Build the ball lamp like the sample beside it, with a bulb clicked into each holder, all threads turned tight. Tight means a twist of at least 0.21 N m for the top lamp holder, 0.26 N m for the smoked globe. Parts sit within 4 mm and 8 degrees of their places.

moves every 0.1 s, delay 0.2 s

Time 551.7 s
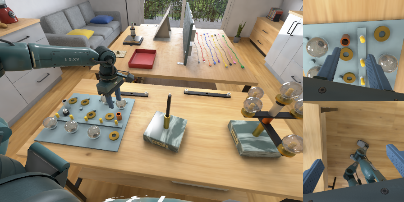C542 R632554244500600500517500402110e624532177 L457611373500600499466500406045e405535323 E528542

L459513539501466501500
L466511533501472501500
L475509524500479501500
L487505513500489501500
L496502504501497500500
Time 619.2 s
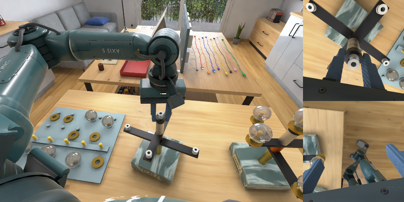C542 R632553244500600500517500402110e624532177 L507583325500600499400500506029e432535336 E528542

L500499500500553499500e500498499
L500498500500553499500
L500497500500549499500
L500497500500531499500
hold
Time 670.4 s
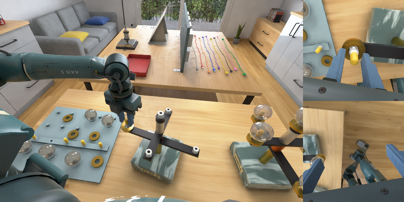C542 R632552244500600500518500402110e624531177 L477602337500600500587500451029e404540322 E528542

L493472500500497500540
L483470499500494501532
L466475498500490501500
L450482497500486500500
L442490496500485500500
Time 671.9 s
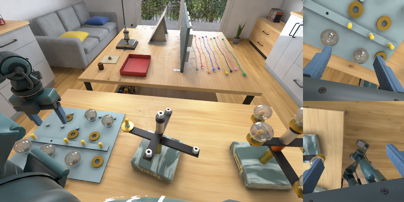C542 R632552244500600500518500402110e624531177 L410600333501600500599499513074e374541269 E528542

L445523497500485500500e500504483
L447521497500485500500e500502487
L450520496501486501500e500502492
L458516497501489501500e500503496
L469511498500492501500e500503499
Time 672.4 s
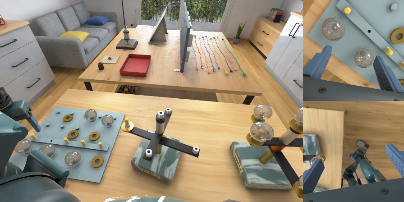C542 R632552244500600500517500402110e624531177 L381613331501600500592500540074e374541258 E528542

L483505499
L495501500500499500500
hold
L500500500
L500502500
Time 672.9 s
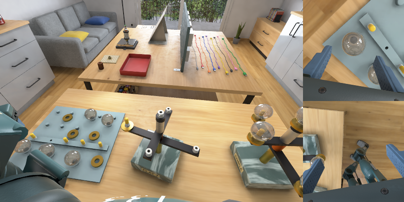C542 R632551244500600500517500402110e624530178 L370616330500600500587500549074e374541257 E528542

L501510500
L502520499
L501529499
L500533500e501507508
L500529500
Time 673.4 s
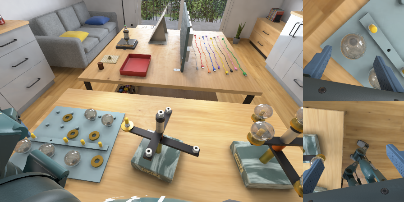C542 R632551244500600500518500402110e624530178 L370622330500600500587500549074e374541259 E528542

L501521500
L501511500
L500503500
hold
hold
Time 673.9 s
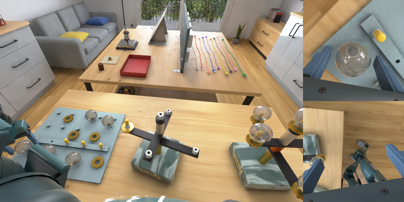C542 R632553244500600500518500402110e624532177 L370635330500600500587500548074e374546263 E528542

hold
hold
L500500500500499500478
hold
L500500500500500500500
hold
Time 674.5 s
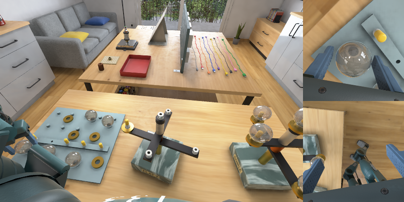C542 R632553244500600500517500402110e624531177 L370635330500600500587500549063e374546263 E528542

hold
hold
L500494500500500500493
L500484500500500500504
L508474500500498500500
L522467500500495500500e500496488
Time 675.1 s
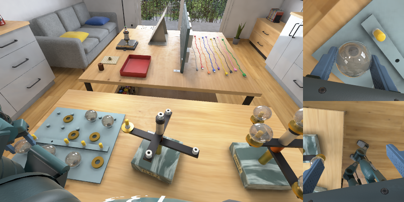C542 R632553244500600500517500402110e624531177 L370634330500600500587500549057e374546263 E528542

L535465499500494500500
L545466499500493500500
L550469498499492500500e499496499
L552471499499492500500e499500504
L554474499500492499500e500501511
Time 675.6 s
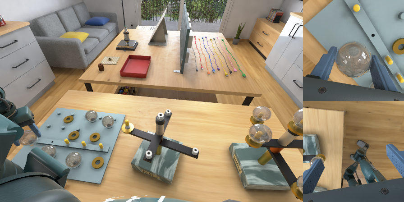C542 R632554244500600500517500402110e624532177 L387617330499600501582500558057e374543257 E528542

L555476500500492499500e500498519
L556479500499492499500e501501527
L557481500499491500500
L557482500500491500500
L557484500500492499500
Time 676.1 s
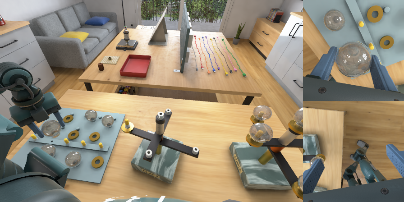C542 R632553244500600500517500402110e624531177 L416603329499600500572500569057e374542265 E528542

L557485500500492499500
L557485500499492500500
L558485500499491500500
L557485501500491499500
L556485500500492499500
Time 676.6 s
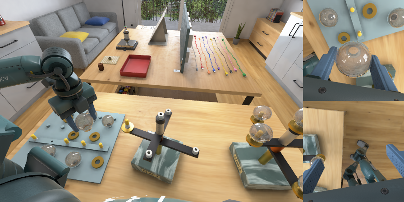C542 R632553244500600500517500402110e624531177 L448594329499600500561501579057e380540291 E528542

L554485500500492500500e539487548
L547486500500493500500
L537488500500494500500
L524493499
L510498500500499499500
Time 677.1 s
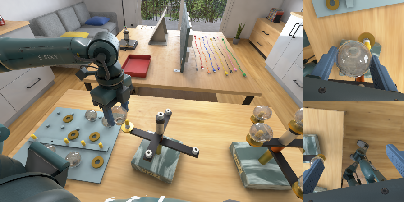C542 R632553244500600500517500402110e623531177 L476586329499600500549500587057e399534318 E528542

hold
L499500500
hold
hold
L497503509
L494508517
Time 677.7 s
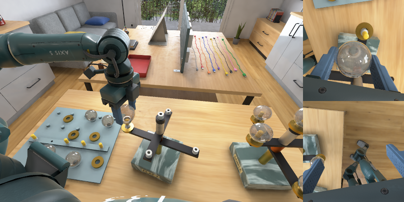C542 R632553244500600500517500402110e624531177 L480584329500600500547500588057e405533322 E528542

L494513518
L496515514
L497519508
L499521503
L500521501
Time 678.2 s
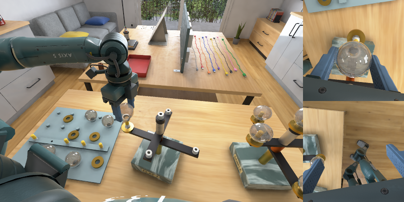C542 R632553244500600500517500402110e624531177 L478589336500600500547500588057e404535322 E528542

L500519500
L500513500
L500507500
L500504500
L500503500
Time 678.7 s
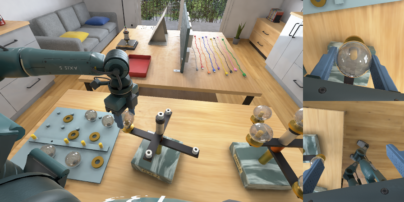C542 R632553244500600500517500402110e624531177 L478600337500600500547500588057e404538322 E528542

hold
hold
L499502500500506500500
L499501500500516500500
L499501500500532500500e500496499
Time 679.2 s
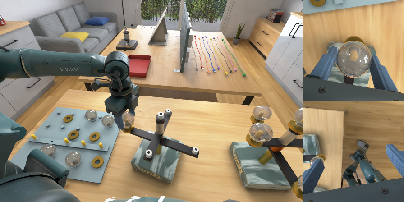C542 R632553244500600500517500402110e624531177 L478600337500600500548500588057e404538322 E528542

L499501500500546500500
L499501500500553500500
L499501500500554500500
L499501500500555499500
L499501500500555499500
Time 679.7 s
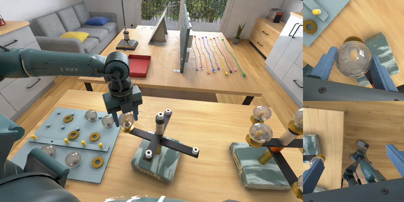C542 R632553244500600500517500402110e624531177 L478601337500600500594500533057e404538322 E528542

L499501500500554499500e499499499
L499501500500554499500
L499501500499555499500
L499501500499555499500
Re499500500 L499501500499554499500e499498499
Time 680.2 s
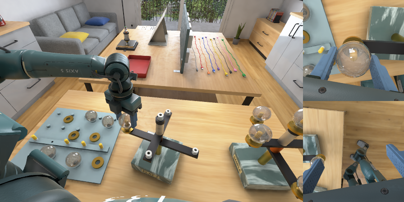C542 R632554244500600500517500402110e624532177 L477602337499600501578501438057e404538322 E528542

L499501500499554499500
L499501500499554500500
L499501500499554500500
L499501500499554500500
L499501500499552500500e501498500
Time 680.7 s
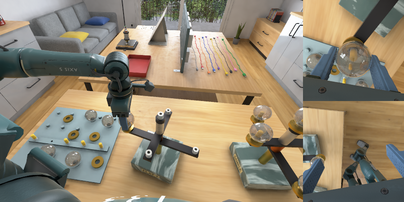C542 R632553244500600500517500402110e623531177 L477601337500600501489501401057e404537322 E528542

L500500500499540500500
L500500500499526500500
L499500500499519500500
L499500500499518501500
L499500500500518501500
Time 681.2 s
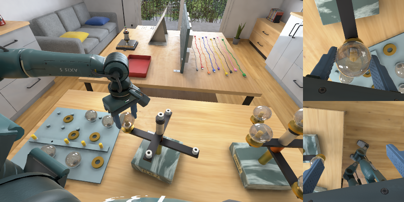C542 R632553244500600500517500402110e624531177 L478601337501600501425501433057e404537322 E528542

L499500500500520501500
L500500500500532501500
Re500500500 L500500500500546500500e502497501
L500500500499553500500
L500499500500554500500
